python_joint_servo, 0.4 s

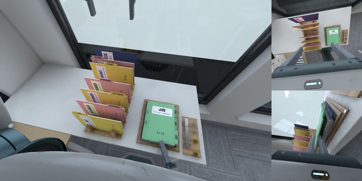R joints -42 0 -3 97 141 -39 118, 297 -112 45, 91 42 -5, -4 -4 -100, 14. L joints 132 35 -104 98 125 -97 61, 539 184 656, 0 0 -100, 0 -100 0, 128. Torso joints 872. Base. Head 12 54. Camera 125 16 819, 57 12 -82, 20 -98 0
right.servo_j([-0.736, -0.004, -0.044, 1.689, 2.459, -0.672, 2.065])
right.gripper.move(0.014)
left.servo_j([2.298, 0.612, -1.810, 1.712, 2.177, -1.687, 1.065])
left.gripper.move(0.128)
torso.move(0.872)
base.move(0.000, 0.000, 0.000)
head.move(0.202, 0.951)

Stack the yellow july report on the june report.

right.servo_j([-0.814, 0.041, -0.009, 1.741, 2.462, -0.748, 2.037])
left.servo_j([2.296, 0.611, -1.810, 1.709, 2.176, -1.687, 1.063])
